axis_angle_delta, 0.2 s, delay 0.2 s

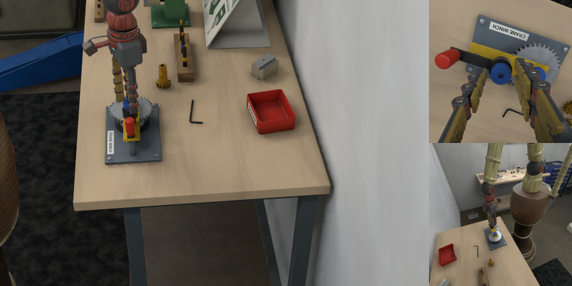R 489 -11 143, 0 0 -100, 1 100 0, 42. Camera 69 -1293 1181, 34 67 -66, 90 -44 1

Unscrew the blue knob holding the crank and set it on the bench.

position: -0.1 0.0 -0.1; rotation: -0.01 0.00 -1.00 53.2
